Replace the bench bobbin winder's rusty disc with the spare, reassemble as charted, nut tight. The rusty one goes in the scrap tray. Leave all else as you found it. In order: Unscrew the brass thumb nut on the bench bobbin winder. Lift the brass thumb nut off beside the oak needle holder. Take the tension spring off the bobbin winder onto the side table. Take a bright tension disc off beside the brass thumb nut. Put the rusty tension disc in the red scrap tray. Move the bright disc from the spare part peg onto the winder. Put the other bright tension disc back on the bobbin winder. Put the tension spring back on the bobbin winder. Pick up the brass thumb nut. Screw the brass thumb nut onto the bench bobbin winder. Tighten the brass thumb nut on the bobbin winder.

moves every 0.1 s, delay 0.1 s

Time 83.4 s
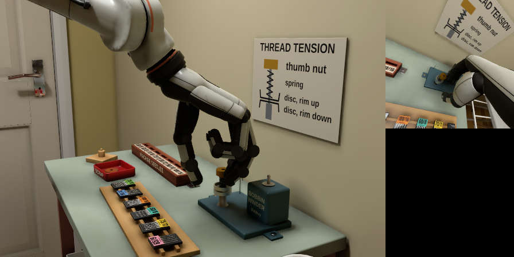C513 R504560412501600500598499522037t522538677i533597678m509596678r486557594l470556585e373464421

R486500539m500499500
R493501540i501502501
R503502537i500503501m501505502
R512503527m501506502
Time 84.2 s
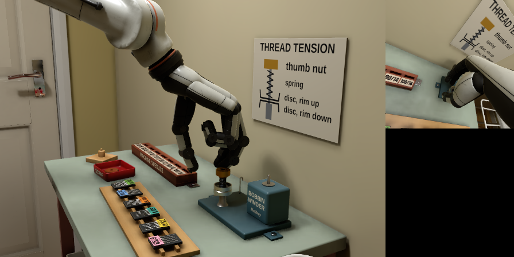C513 R507560429500600500597500522034t522539677i533594678m509595678r486557594l470556585e378466424

R508499456
R506499452m499495499
R489499463
R471499486
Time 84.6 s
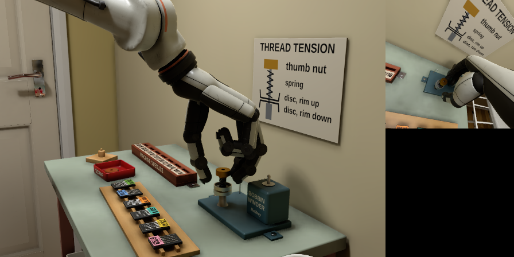C513 R510560411500600501597500522035t522539677i534595678m509594678r486557594l470556585e380467419

R472498516
R482499539m500501500
R488500546
R491501544i502507502
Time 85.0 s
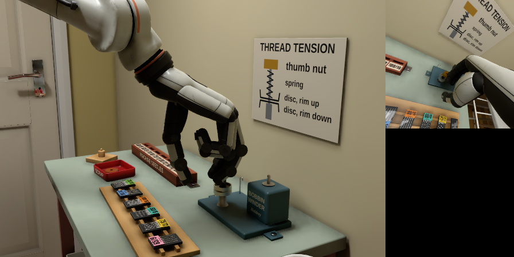C513 R501559419501600500598499522031t522539677i533590677m508592677r486557594l470556585e370463423

R499503540
R509504529500497502500i500501500m502507503
R516501507500491501500
R518499488500485500500i500499500m501500500
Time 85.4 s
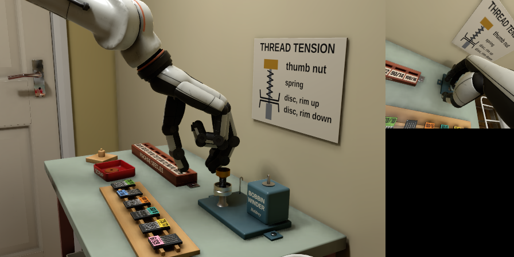C513 R502560432500600499597500524035t522539677i534595678m509595678r486557594l470556585e374464425

R517498472501482499500m499499499
R514498467501481499500
R513499479501481500500
R511500495501483500500m500496499
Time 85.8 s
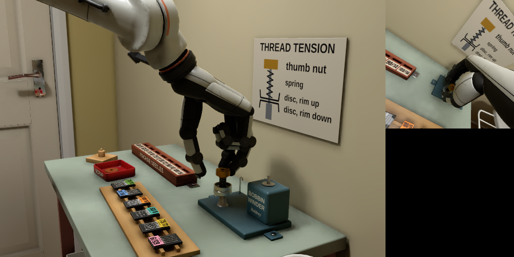C513 R509560422500600499587500550036t522539677i534594678m509597678r486557594l470556585e386470419

R506500503501490500500
hold
hold
hold
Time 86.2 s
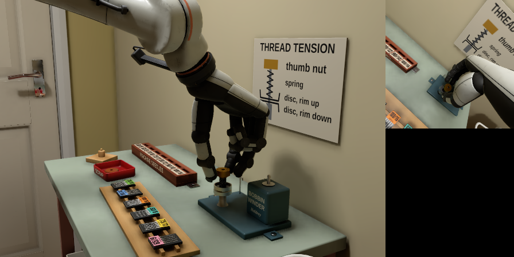C513 R512560422500600500580500560034t522539677i534594678m509594678r486557594l470556585e389473418

R499499500500501499500t500502500i500496500m500498500
Rt500505500i500494500m500496500
R499499500500501500500i500494500m500496500
R499499500t500504500i500494500m500496500
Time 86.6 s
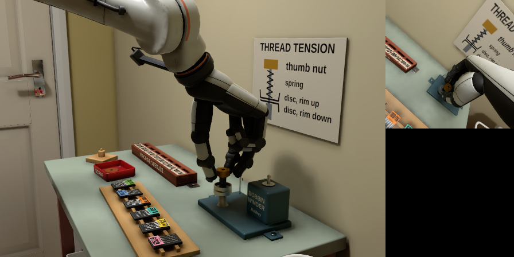C513 R512560422501600500580499559027t522542677i534590678m509591678r486557594l470556585e389473418

Rt500504500i500494500m500496500
Rt500504500i500494500m500496500
Rt500499500i499499499m500495500
Rm500495500
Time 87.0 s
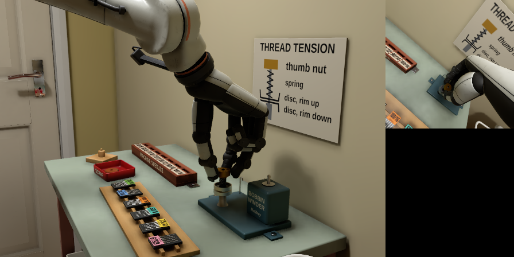C513 R512560422500600500581500559020t522544677i535585679m509587678r486557594l470556585e389473418

Rt500509498i499493498m500498499l500500499
R499499500500501500500t502524493i498486496m499492495r500501496l500500496
R499499500500507500500t503535488i497480494m499486493r500500496l501500496
R499499500500513500500t503529490i497484495m499488495r500500496l501501496
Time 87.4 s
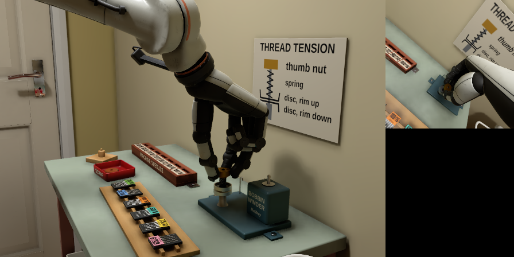C513 R512560422500600501582500557017t521546677i534583678m509584677r486557591l470556582e388472418

R499499500499520500500t503530489i496484494r500500496l501501496
R499499500499524500500t505533488i496483494m499487494r500500496
R499499499499525499500t507538485i495480492m499484492r500501496l500501497
R499499499499525499500r500501496l500501497
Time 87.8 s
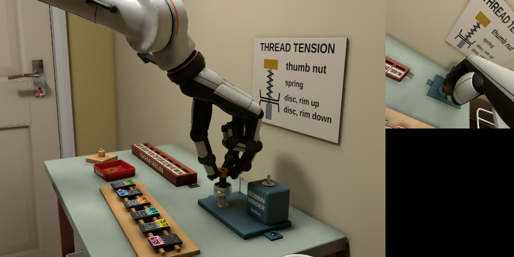C513 R512560422500600501595500530015t518547676i535582678m508585677r486557586l470557578e382468422

R499499499499523500500t509538485r500501496l500501497
R499499499499522500500i495480492r500501496l500501497
R499499498499523500500t510534487i496481493m500485493l500501497
R499499498499523500500t511537484i495480491m500483492r499502498
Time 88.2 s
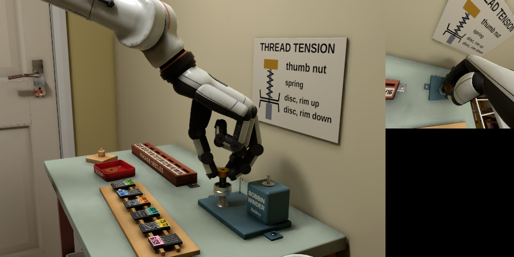C513 R512560423500600501600500496014t516548676i534582678m507585677r486558582l469559574e378466425

R499499499499524500500r499502498
R499499500499525501500t513536485i494479491m500486493
R500499499499527501500t513529490i495481493m501489495r500502498l500501499
R500499499499526500500t514526491i496482493m501490496
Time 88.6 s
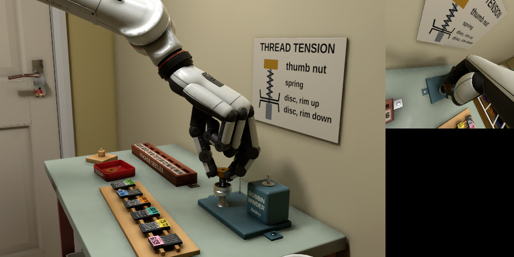C513 R512560422500600501592500461013t515549675i535583678m507584676r486560580l469559572e380467429

R499498499499522500500t515531489i495480493m500488495r500501499
R499498499499514500500t516535486i495478491m499486494
Rt516537485i494477490m499485493
hold
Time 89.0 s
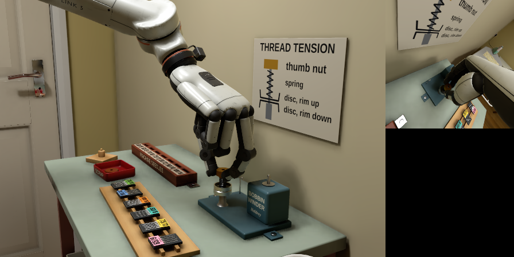C513 R512560422501600500579499439013t515548676i535582678m508583677r486561579l468560572e382468431

Rt517537484i494477490l501499501
Rt516534487i495479491m500487494
Rt508516496i498490497m500494498l501500500
R499499499500500501500t500499500i501500500m499500500l500501500
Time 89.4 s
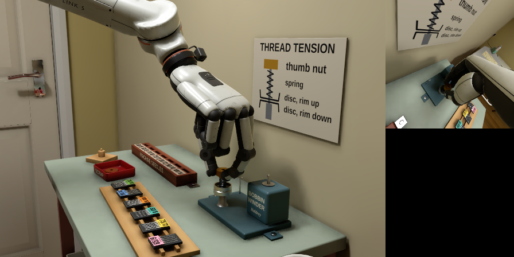C513 R512560422501600500579499439014t515548676i535583678m508583677r486561579l469559572e382468431

Rt500499500i500501500m500501500
R499499499501500500500t500499500i499502500m500502500
Rt501499500i499502500m500502500
R499499500500500500500t501497500i499503500m500504500
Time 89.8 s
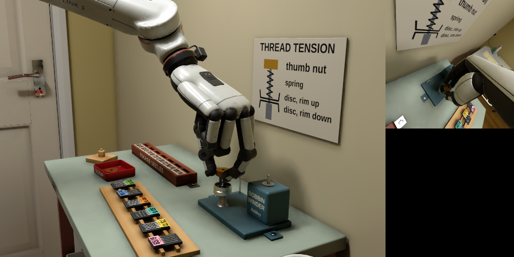C513 R512560422501600500579500439019t514545676i535586679m508586677r486561579l468560572e382468431

Rt504491500i500511499m501510500r500498506l500499502
Rt505486500i499517499m501515501r500498505l501498504
R499495500t505484501i499518500m501518501r500497510l501497506
R499488500500501500500t503487500i499514500m500515500r500499506l502497509
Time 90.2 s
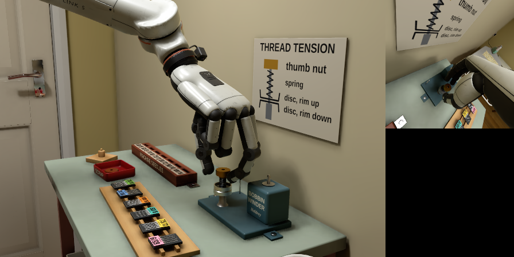C513 R512559422500600500579500439049t519531676i534602678m509601678r486559585l469558576e382468431

R496478500m500508500r500500505
R491471500500501500500r500500503l501499505
R484472501498500496500r500500503
R477481502494499492500l500500502
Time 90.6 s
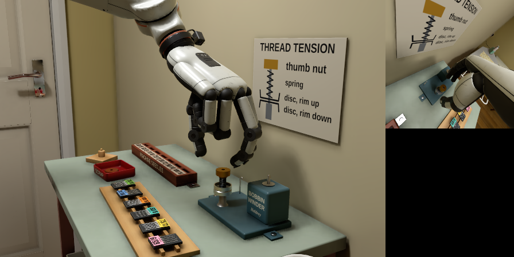C513 R509549422503600499579497438064t521524676i533610678m509610678r486558591l470556584e376465431

R472488503491498489500r500499502l500500501
R469491503490497487500
R467493503490497487500
R465495503491497488500
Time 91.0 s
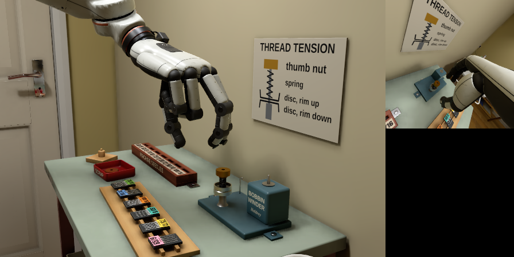C513 R497544423522596485578474444065t521524676i533610678m509609678r486557593l470556585e356459431

R466496503491497489500
R470496502492498490500
R478497502494499492500
R486498501496499495500
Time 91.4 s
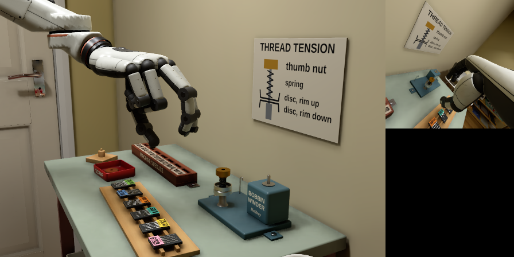C513 R485542424538589476574455451065t521524676i533610678m509609678r486557593l470556585e341457428

R493500500
R497500499500500500500
R500500499
hold
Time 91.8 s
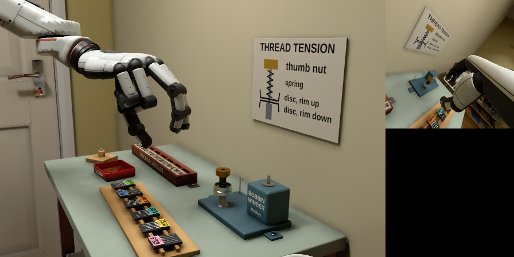C513 R483542424540588475574453452065t521524676i533610678m509609678r486557593l470556585e339457428

hold
hold
hold
R499500499
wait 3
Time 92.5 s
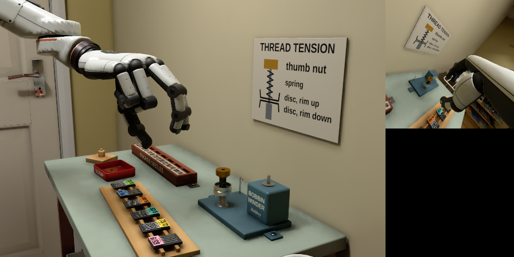C513 R483542424540588475574453452065t521524676i533610678m509609678r486557593l470556585e339457428

hold
hold
hold
hold
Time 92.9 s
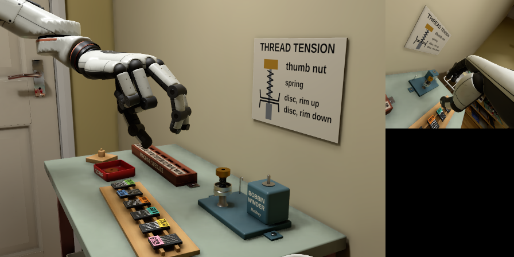C513 R483542424540588475574453452065t521524676i533610678m509609678r486557593l470556585e339457428

hold
hold
hold
hold
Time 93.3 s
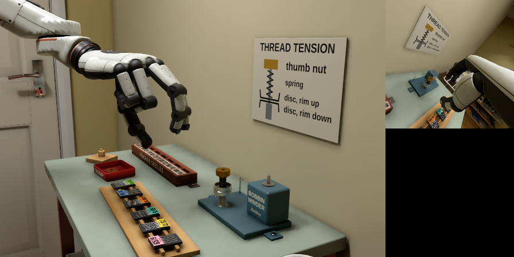C513 R483542424540588475574453452065t521524676i533610678m509609678r486557593l470556585e339457428

done
